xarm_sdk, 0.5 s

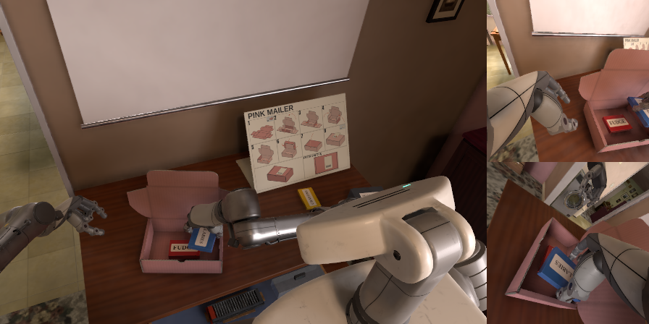R 543 92 869, 22 -11 -97, 52 85 2, 43, tips 12 9 134, 16 89 135, 7 49 68, -11 46 60. L 622 358 932, -12 -62 -77, -98 19 0, 23, tips 14 -23 134, 17 -78 136, 7 -47 80, -11 -43 71. Base. Camera -63 258 1745, 67 -30 -68, -36 -93 6
right.set_servo_cartesian([542.6, 91.6, 868.5, 179.0, 14.1, 148.1])
right.set_gripper_position(356)
right.move_thumb(11.8, 9.2, 134.0)
right.move_index(16.1, 89.2, 135.3)
right.move_middle(7.0, 48.6, 67.6)
right.move_ring(-10.9, 46.2, 60.3)
left.set_servo_cartesian([622.4, 357.6, 931.6, -180.0, -39.5, -101.2])
left.set_gripper_position(192)
left.move_thumb(14.0, -22.8, 134.4)
left.move_index(16.5, -78.2, 135.5)
left.move_middle(6.6, -46.6, 79.6)
left.move_ring(-10.9, -43.2, 70.9)
base.move(0.0, 0.0, 0.0)

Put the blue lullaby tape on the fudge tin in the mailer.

right.set_servo_cartesian([568.3, 148.3, 806.2, 178.4, 13.9, 160.0])
right.set_gripper_position(231)
right.move_thumb(11.8, 23.3, 133.0)
right.move_index(17.7, 75.5, 134.3)
right.move_middle(7.0, 48.1, 68.1)
right.move_ring(-10.8, 45.4, 60.8)
left.set_servo_cartesian([622.4, 357.8, 931.5, -180.0, -39.5, -101.2])
left.set_gripper_position(193)
left.move_thumb(13.7, -22.9, 134.4)
left.move_index(16.5, -77.7, 135.5)
left.move_middle(6.6, -46.2, 79.4)
left.move_ring(-11.0, -43.8, 70.2)
